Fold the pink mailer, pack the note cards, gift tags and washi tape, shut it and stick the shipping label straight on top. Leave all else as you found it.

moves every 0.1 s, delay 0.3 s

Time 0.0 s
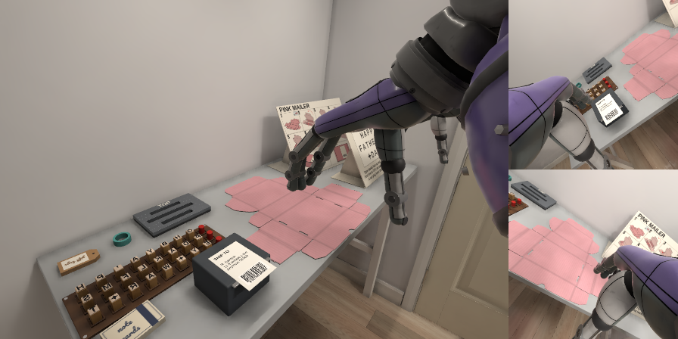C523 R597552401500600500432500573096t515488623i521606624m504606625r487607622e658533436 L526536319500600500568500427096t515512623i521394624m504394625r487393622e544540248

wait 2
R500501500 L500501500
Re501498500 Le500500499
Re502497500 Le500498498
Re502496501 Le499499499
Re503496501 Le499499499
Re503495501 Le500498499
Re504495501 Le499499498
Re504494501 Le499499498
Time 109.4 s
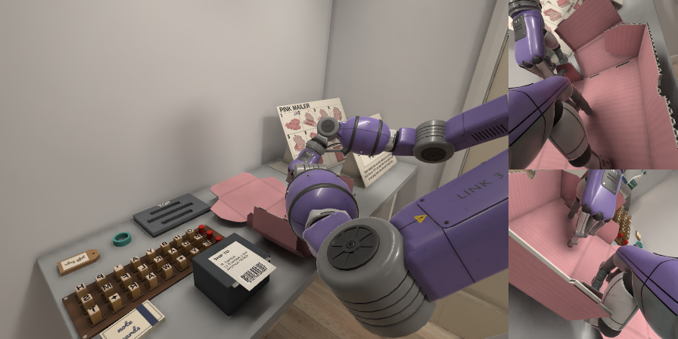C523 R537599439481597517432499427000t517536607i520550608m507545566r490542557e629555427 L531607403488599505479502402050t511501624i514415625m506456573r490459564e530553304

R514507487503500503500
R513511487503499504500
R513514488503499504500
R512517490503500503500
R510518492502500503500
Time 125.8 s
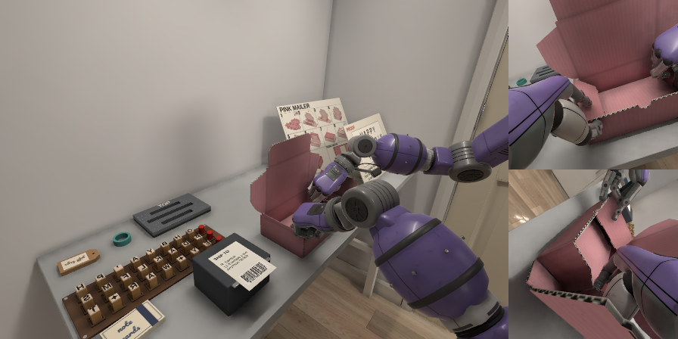C523 R548605428470591528430499428000t517534606i519551608m507546562r490543556e649566422 L534597378512595530578510438009t521451620i518398625m506456574r490460566e585580289

R500498500t499485500i498518499m500498511r500499505
R502480499t498485500i498516500m499499509r500499505
R504460499t499487500i499510499m499500506r500499505
R509453501t500496500r500498504
R515456504499501500500t501502499r500499503 Li498503501
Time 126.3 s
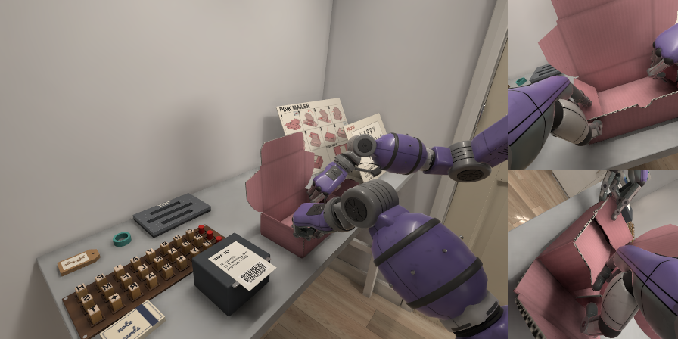C523 R548603428470591527430499428020t516520606i517567608m507544570r490542561e649565423 L534597378512595529578509438008t521450619i517399625m506456574r490460566e585580289

R521462508495506500500t501506499
R526471512491511501500t501505499
R530480515487516502500
R534485517483520503500t500501500
R536487517481522503500e541503492
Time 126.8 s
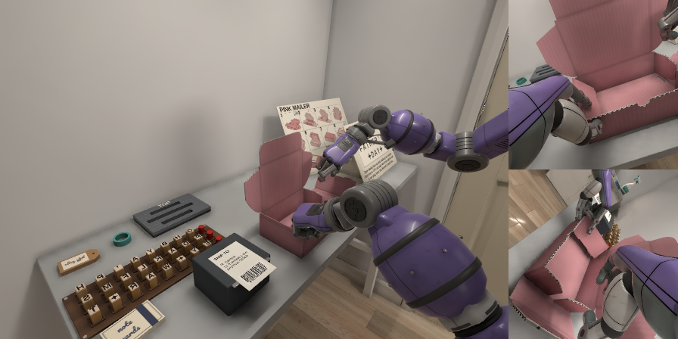C523 R558579431471593524424493435026t516518607i516574607m506544574r490540566e656560430 L534597378512595529578509438007t521450619i517399625m506456574r490460566e585580289

R534489516483521502500
R520494510490513501500
R507499504
hold
hold
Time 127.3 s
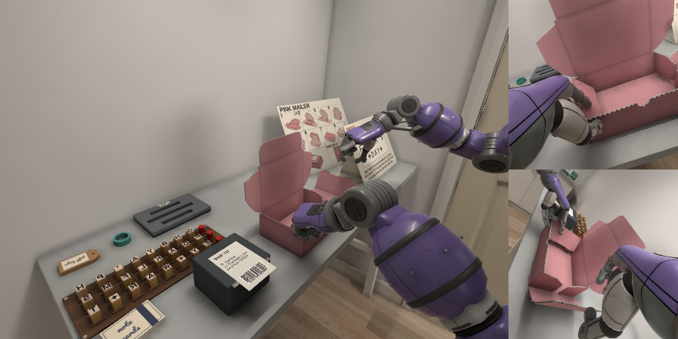C523 R575572438471595508408475470025t516519607i516574607m506544574r490540566e675561426 L534597378512595529578509438007t521449619i517399625m506456574r490460566e585580289

hold
hold
R500500499
L500501500500500499500
hold
R500500500 Li499502500
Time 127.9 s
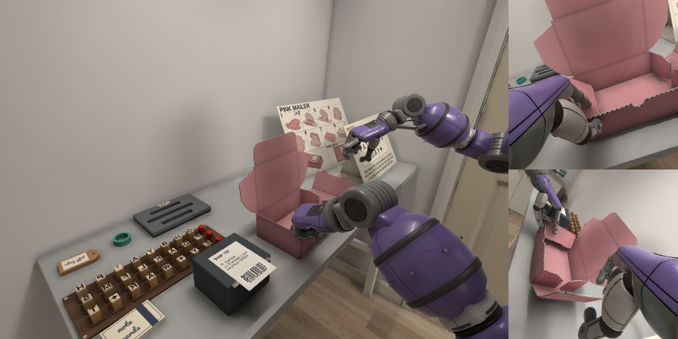C523 R575572438471595508408475470025t516519607i516574607m506544574r490540566e675561426 L534597377512595529578509438006t522449619i516400625m506456574r490460566e585580289

hold
hold
Rt500500501i499501502
Rt501496508i498507510
Rt502486515i498519516
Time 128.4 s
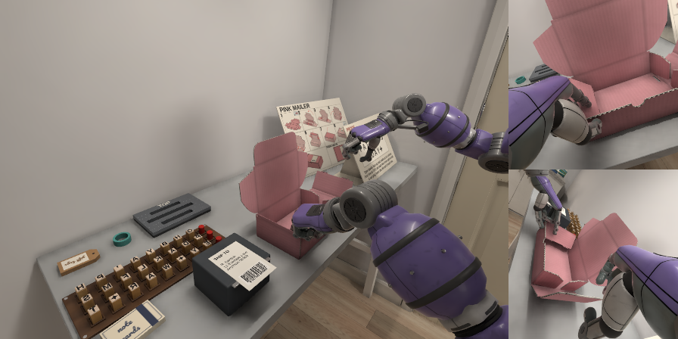C523 R575572438471595508408475470025t516519607i516574607m506544574r490540566e675561426 L534597377513595529578508438006t522449619i516399625m506456574r490460566e585580289

Rt501475516i499525514
Rt498474509i501519507
Rt498482501
Rt498492498i501505499
Ri500503499
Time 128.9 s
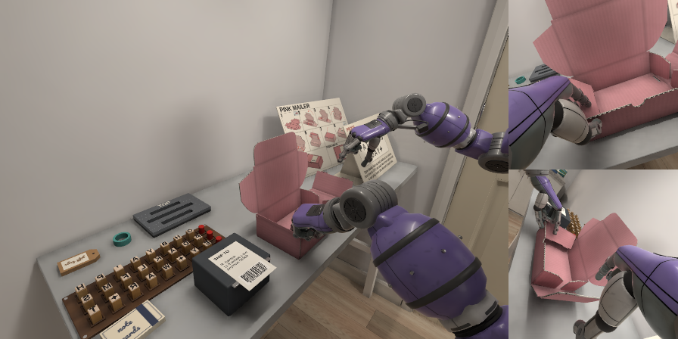C523 R575572438471595508408475470062t517496625i514601625m506544574r490540566e675561426 L534597377513595529578508438006t522449619i516399625m506456574r490460566e585580289

hold
hold
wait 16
R513510508499500502500t500509502i500497501 L500502500
R524519515498500503500t500514502i500492502
R517519513498500504500t500516501i500489501 L500503500
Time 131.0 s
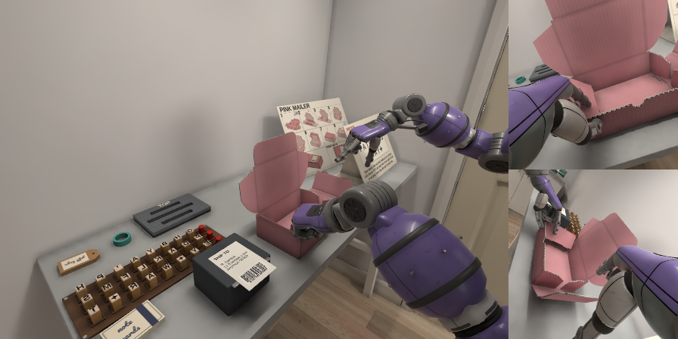C523 R575572438471595508408475470072t515488623i515605624m506544574r490540566e675561426 L534597377513595529578508438006t522449619i516399625m506456574r490460566e585580289

R502515508499500504500t500512500i500488501
R494513505499500503500t500510500i500489500 L499503500
R493512505499500503500t500512500i500489500 L499503500
R494512505499500504500t500514500i500490500
R494513504498500504500t500512500i500490500 L500502500
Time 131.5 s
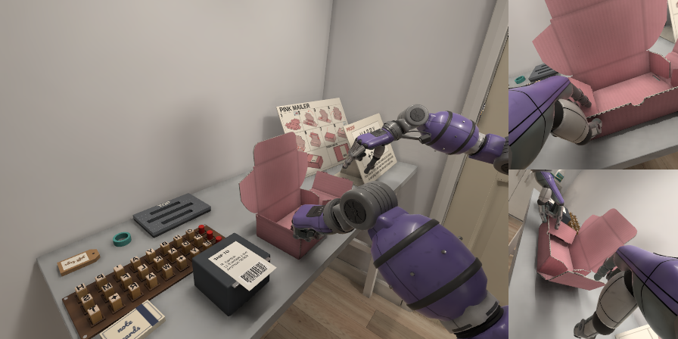C523 R580581443464593505410467470043t515508625i515588626m506544574r490540566e683562422 L534598377513595529578508438005t522448619i516400625m506456574r490460566e585580289

R494512503498500504500t500509500i500489500
R493512503499500504500t500508500i500488500
R494512500499499503500t500498500i500497500
R494512497499499503500t501510497i501488497m500500499r500500499
R494512496500500503500t500501500i500496500m501500500r500499500
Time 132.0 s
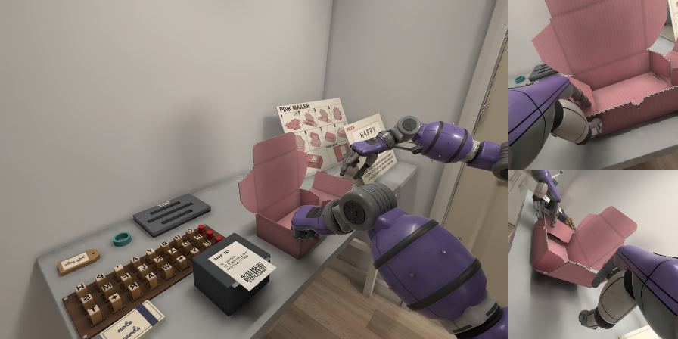C523 R576588445457590502413460471019t515524625i515572626m506544574r490540566e680565419 L534598377513595529578509438005t522448619i516400625m506456574r490460566e585580289

R495513496500500503500t500507499i500492499r499500500
R495513496499499503500t501518494i502481494m500500498r500500498
R495512496499499503500t499499500i499500500m500500501r500500501
R494512496499500503500t501506499i501494499m499500500r501500500
R494510495499499503500t499490504i498511504m500500502r500500501
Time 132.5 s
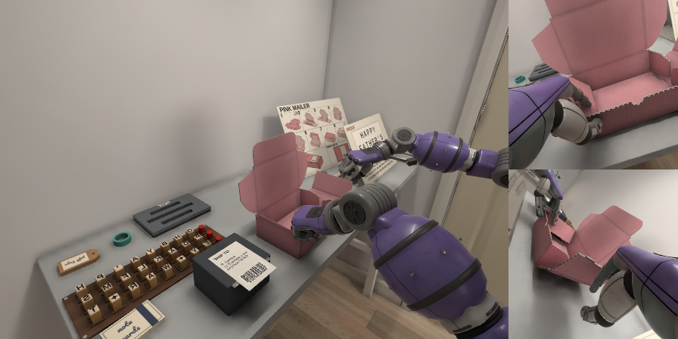C523 R573594443452588500416454470000t516536621i517556622m506544573r490540565e678568415 L534598377513595529578509438005t522448619i516400625m506456574r490460566e585580289

R490502492500496502500t500494502
R486493488500493502500
R484488488500490502500
R484487488500487503500
R483488488499485503500
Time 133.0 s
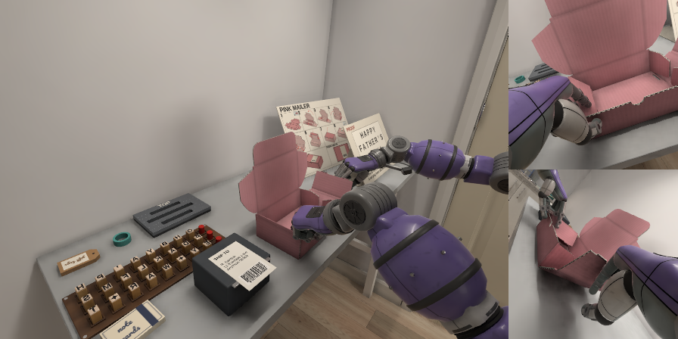C523 R567595438448585496421450465012t515528624i515565626m506544575r490540566e674570414 L534598377513595529578508438005t522448619i516400625m506456574r490460566e585580289

R482490488499484503500
R482493487499484502500
R482495486499484502500i500501500
R483497486498484502500i500502500
R483499486498484502500
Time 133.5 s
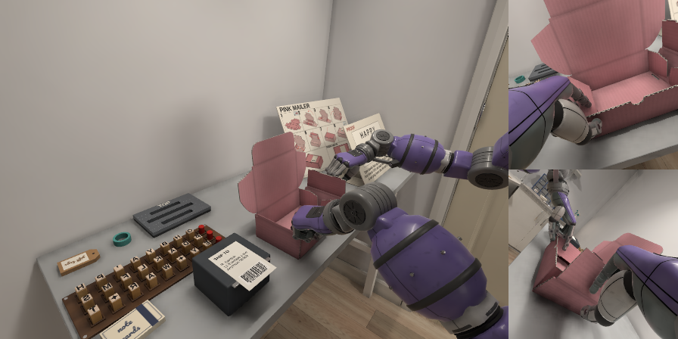C523 R558590431447582480437446444012t515527625i515565626m506544575r490540566e660568420 L534598377513595529578508438005t522448619i515400625m506456574r490460566e585580289

R487500489499490502500i500503500
R491501491501497500500
R494504492505501495500
R495506493509503492500
R496507495510503490500i499504500
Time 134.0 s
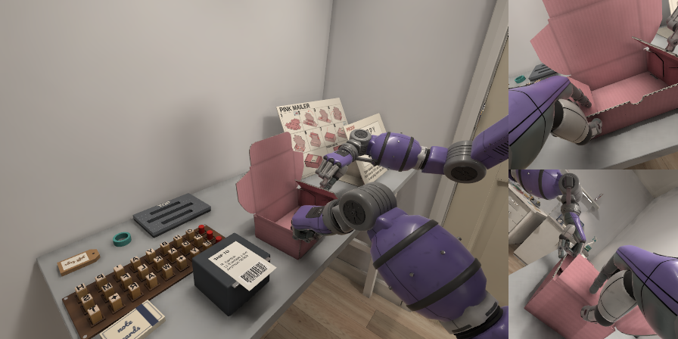C523 R551590425451582470449445434012t515527625i515565625m506544575r490540566e647566422 L534598377513595529578508438005t522448619i515400625m506456574r490460566e585580289

R497508496511503490500
R497508496511503490500
R497507497511503490500
R498506498511503490500
R498506497511503490500i500499501
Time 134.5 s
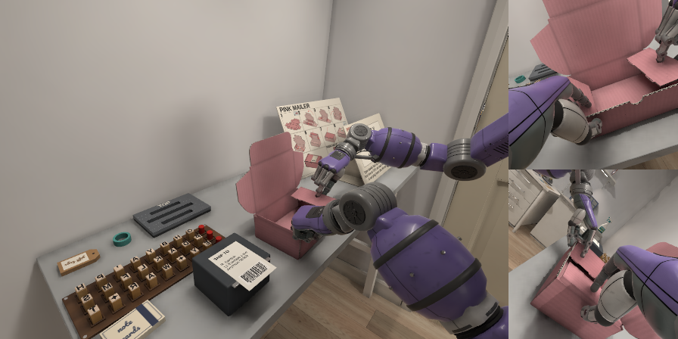C523 R550593423464592487438466429014t515527625i515569625m506544575r490540566e647564424 L534598377513595529578508438005t522448619i515400625m506456574r490460566e585580289

R498507497511502489500i500498501
R498507497510502490500
R499504499506502494500i501497500
hold
Ri501497500
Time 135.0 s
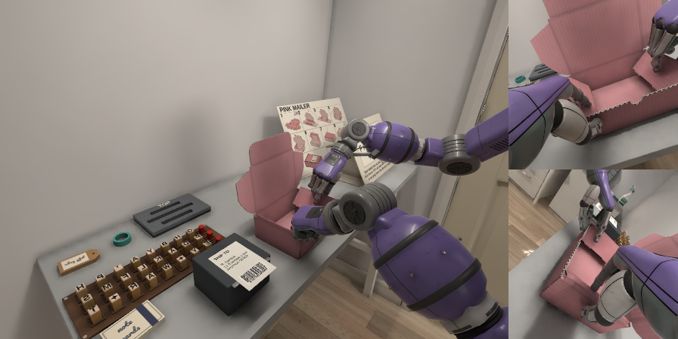C523 R549597422484598508430494428014t515527625i514568626m506544575r490540566e643562426 L534598377513595529578508438005t522448619i515400625m506456574r490460566e585580289

hold
R500501500t500503500i500496499
R499502501501499500500t500505500i500497499
R499503501501499499500t500505500
R499503502t500500499
R498503502501500499500t500506498i501491498m500500499r500500499
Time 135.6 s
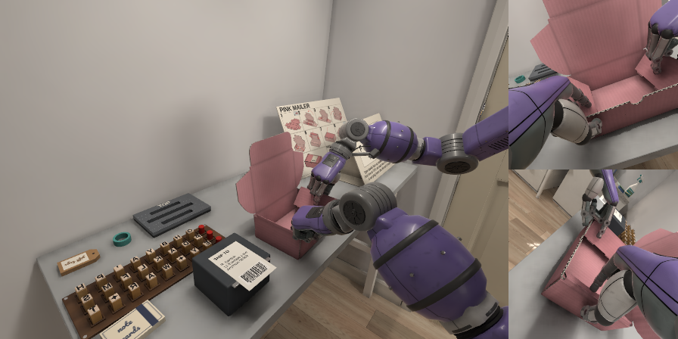C523 R549597422485598509431496428011t515530625i515567626m506544575r490540566e642562426 L534598377513595529578508438005t522448619i515400625m506456574r490460566e585580289

R498503502m500500498
R498503502501499499500t500506498m500500497r500500498
R498503502t501506499
R498503502501500499500t500507498i501492498m500500498r500501498
R499503502501500500500t500508498i501491498
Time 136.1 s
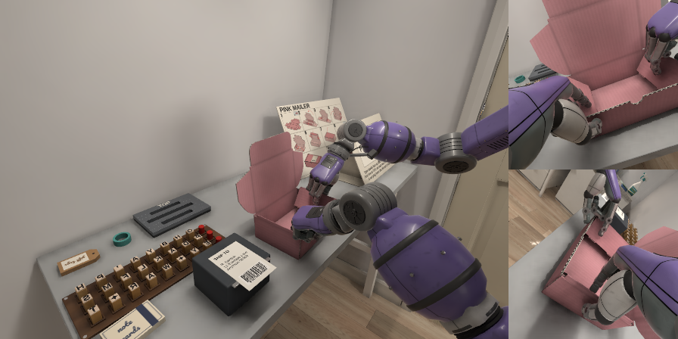C523 R548598423486599510431498428008t515531624i515565625m507544573r490540565e640561426 L534598377513595529578508438005t522448619i515400625m506456574r490460566e585580289

Rt500509498i501490498m500500498
Rt501510497i502489497r500500499
Rt501511497i502488496
Rt501512497i502487496m500500499r500500499
Rt501513496i502486496r500500499
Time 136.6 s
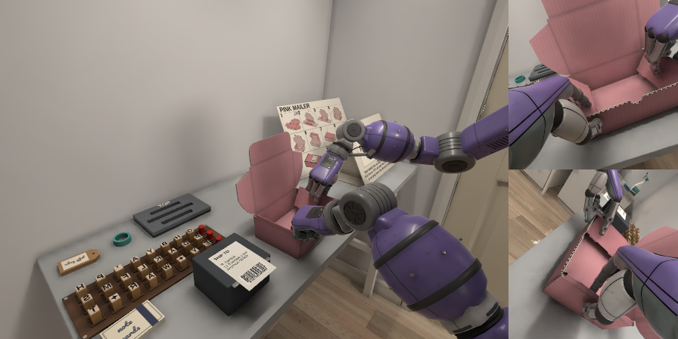C523 R548598423486598511432499427007t516532624i516564625m507544570r490541562e640561426 L534598377513595529578508438005t522448619i515400625m506456574r490460566e585580289

Rt501514496i502485496m500500499
Rt501515495i502484495r500500499
Rt501516495i502483494m500500499
Rt501517494i502482493
Rt502518494i503481493m500500499r500500499 Li500501500
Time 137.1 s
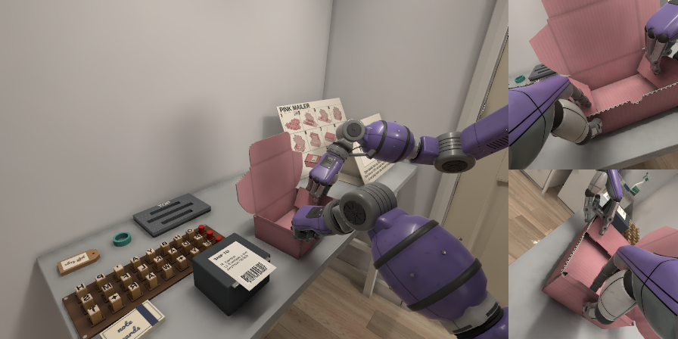C523 R548598423486598511432499427006t516532624i516564625m507544569r490541561e640561426 L534598377513595529578508438005t522448619i515400625m506456574r490460566e585580289

Rt502519493i503480493 Lt500501500i500499500
Rt502520493m500500499 Lt500502500i500498500
Rt502521492i503479492r500501499
Rt502522491i504477491m500500499 Lt500503500i500497499
Rt503523491 Lt499510502i500494498
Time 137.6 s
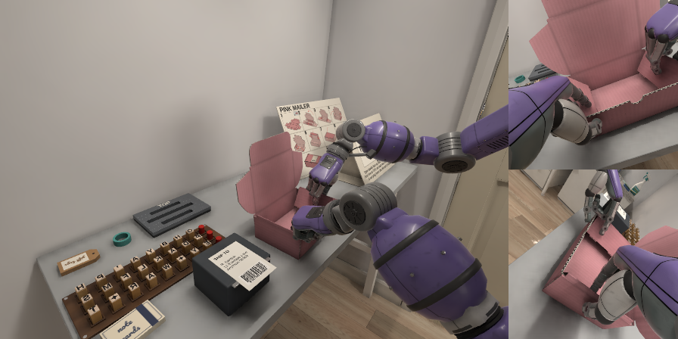C523 R548598423487598511432499427006t515533623i515563625m507544568r490541560e640561426 L534598377513595529578508438006t522449619i516399625m506456574r490460566e585580289

Rt503524491i505475490m500500499r500500499 Lt496525505i499494498
Lt496536506i499494498
Rt503525489i503473488m500500499 Lt495546504i498496498
Rt500527488i497473487 Lt497536501r500499500
Rt500528488i497472487m500500499 Li498498499
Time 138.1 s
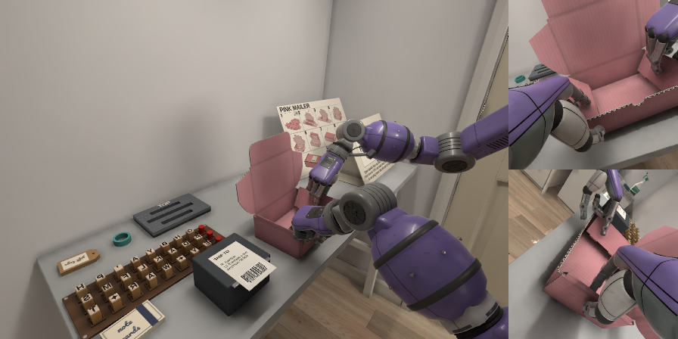C523 R548598424486598511431499427005t518534623i523562625m507544567r490542559e640561426 L534598377513595529578508438032t519472623i516394624m506456574r490460566e585580289

Rt502528487i501471486r500501499 L499497502498499499500t499512497e494501504
Rt505529487m500500499 L499488506495497498500i498500500e482500510
Rt506530486i505470486 L499481509493495499500i499501500e478500517
Rt506531485i505469485m500500499r500500499 L498480509494493501500e484501522
L498483510496493505500i501501501e489501519
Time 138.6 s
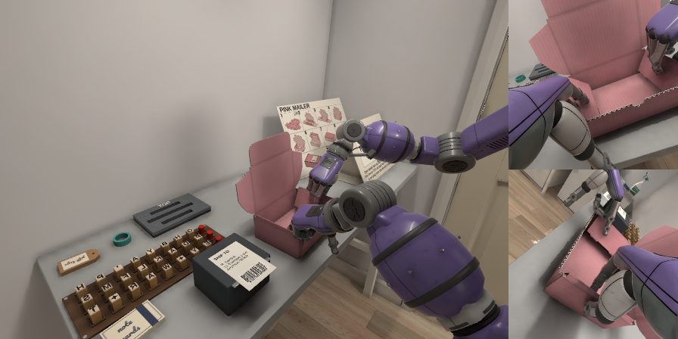C523 R548598424487598511431499427004t515534623i516562625m507544565r490543558e640561426 L534595379513596525580504440072t515511623i514392623m506456574r490459566e582580291

Rt507533484i506468484m500501499 L497486512498494510500e490499510
Rt507533483i506467483 L494491515499494511500i501502501e491498508
Rt507534482i506466482 L492499517499494508500e492499512
L493502515499496505500e491499512
L496501508499498503500e494499506
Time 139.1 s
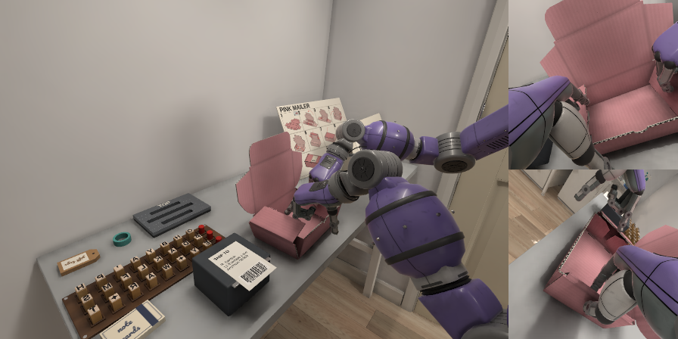C523 R548598424487598511432499427004t515534623i516562624m507545564r490543557e640561426 L532588384499598521586512450071t515512623i515395624m506456574r490459566e575580300

Rt507534482i506465481m500500499r500501499
hold
hold
hold
hold
L500501499
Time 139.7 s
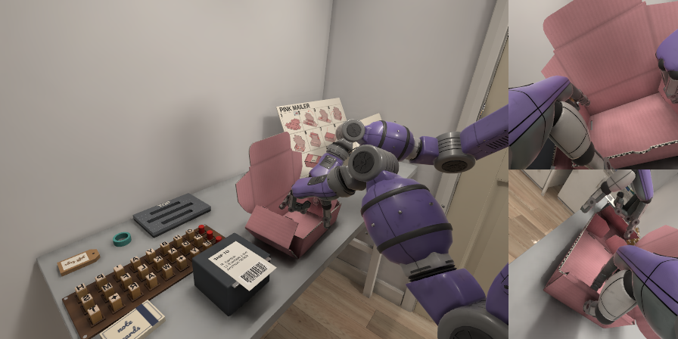C523 R548598424487598511432499427003t515535623i516562625m507545563r490544556e640561426 L530588388493598520587516453071t515512623i515395624m506456574r490459566e573580303

hold
hold
L500500500
Rt508534482i506465481
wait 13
Rt509534482
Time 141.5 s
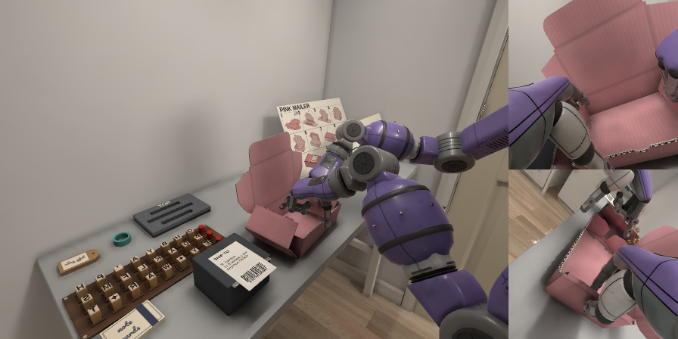C523 R548598424487598511432499427003t515535623i516562625m507545563r490544556e640561426 L530588388493598520587516453071t515512623i515395624m506456574r490459566e573580302

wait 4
L496503497
L493506494
L492507493500500499500
L491507492
L491505492
L491503491
L490502492r500501500
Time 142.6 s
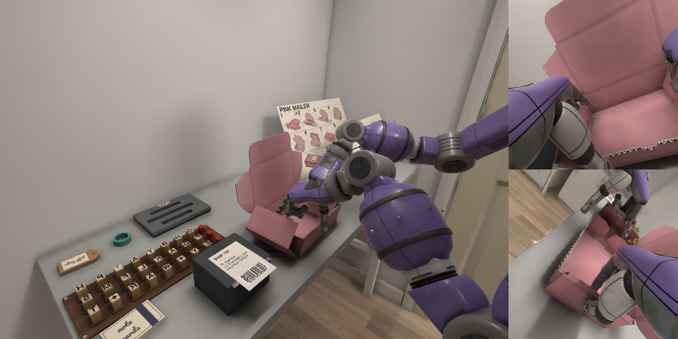C523 R548598424487598511432499427003t516535623i516562625m507545563r490544556e640561426 L526591385493598520587515453071t515512623i515395624m506456574r490459566e572580299

L489502494
L489502498
L490501503
L494500504
L498500501
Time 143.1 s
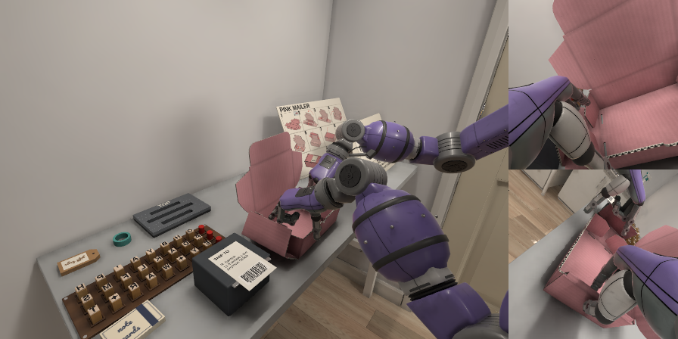C523 R548598424487598511432499427003t516535623i516562625m507545563r490544556e640561426 L521592382494598520587515453071t515512623i515395624m506456574r490460566e570579296

hold
hold
hold
hold
hold
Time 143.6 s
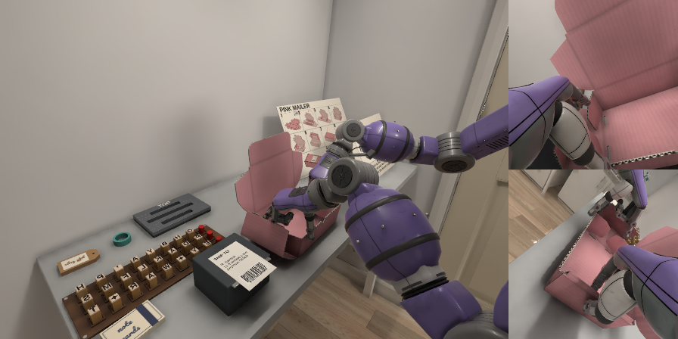C523 R548598424487598511432499427003t516535623i516562625m507545563r490544556e640561426 L519592383493598520587515453071t515512623i515395624m506456574r490460566e569578297

hold
hold
hold
hold
Rt510534482
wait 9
L500502500499499503500
L500503500498498505500
L501503499498498506500
L500503499498498506500
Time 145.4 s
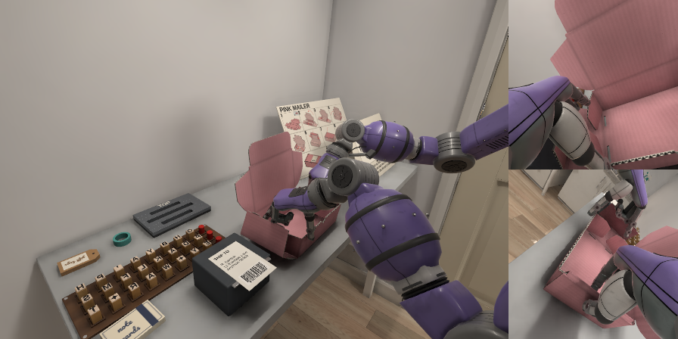C523 R548598424487598511432499427003t516535623i516562625m507545563r490544556e640561426 L519592383493598519587516454071t515512623i515395624m506456574r490460566e570579297

L499503501498498506500
L498503503498499505500
L498504502498499501500
L498504501498500498500
L499502501
